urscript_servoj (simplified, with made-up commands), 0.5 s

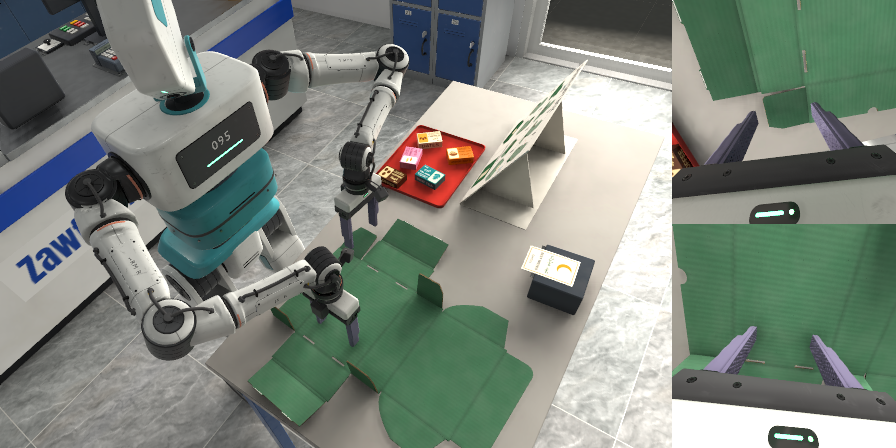R joints 75 19 -98 92 75 -78 -14, 427 -42 801, 0 0 -100, 100 -1 0, 90. L joints 67 60 -92 132 67 -79 72, 311 207 830, 1 -5 -100, -3 -100 5, 90. Torso joints 383. Base. Camera 868 -392 1818, -48 45 -75, 77 63 -12
right: servoj([1.3012, 0.3266, -1.7038, 1.6061, 1.3069, -1.3633, -0.2381])
right: rq_move(76)
left: servoj([1.1647, 1.0440, -1.5978, 2.2979, 1.1736, -1.3785, 1.2534])
left: rq_move(76)
set_torso([0.383])
set_base([0.000, 0.000, 0.0000])

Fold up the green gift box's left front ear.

right: servoj([1.2787, 0.3169, -1.7239, 1.5781, 1.2865, -1.3326, -0.2447])
left: servoj([1.1605, 1.0424, -1.5986, 2.2929, 1.1732, -1.3788, 1.2677])
set_torso([0.384])
set_base([0.000, 0.000, -0.0001])
